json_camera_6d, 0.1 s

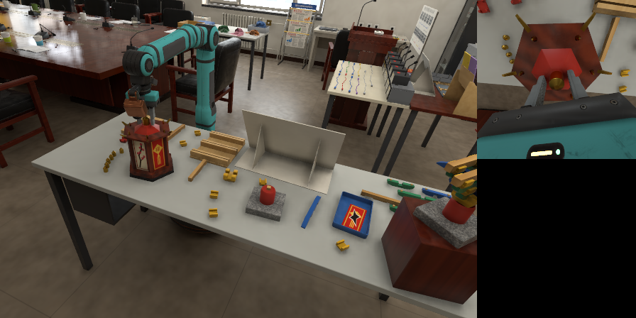R -365 -149 1097, -7 83 56, 100 8 0, 42. Camera 1518, 7 -83 -56
{"arm": {"position": [-0.365, -0.149, 1.097], "rotation": [0.041, -0.558, 0.829, 0.997, 0.077, 0.003], "gripper": 0.042}}

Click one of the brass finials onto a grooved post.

{"arm": {"position": [-0.363, -0.161, 1.089], "rotation": [0.041, -0.557, 0.829, 0.997, 0.076, 0.002], "gripper": 0.042}}
